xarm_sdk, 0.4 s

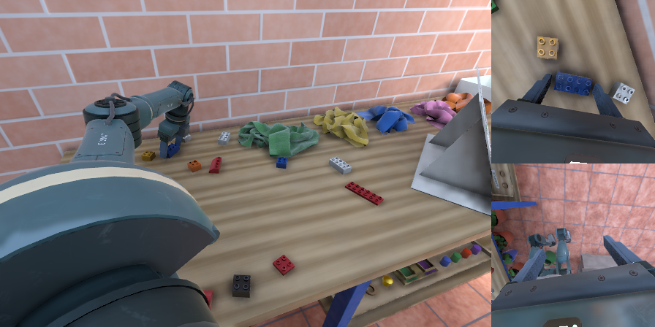R 330 -301 278, 0 0 -100, 0 -100 0, 110. L 294 799 21, -19 28 -94, 82 57 0, 79. Base. Head 54 34. Camera 81 71 445, 49 67 -57, 81 -59 0
right.set_servo_cartesian([329.9, -301.1, 277.8, -180.0, 0.0, -0.1])
right.set_gripper_position(850)
left.set_servo_cartesian([294.1, 799.0, 21.3, -180.0, -19.7, 124.7])
left.set_gripper_position(612)
base.move(0.0, 0.0, 0.0)
head.move(53.9, 34.4)

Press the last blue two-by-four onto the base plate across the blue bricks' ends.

left.set_servo_cartesian([294.1, 799.0, 21.3, -179.9, -19.9, 124.7])
left.set_gripper_position(283)
base.move(-0.1, 0.1, 0.0)
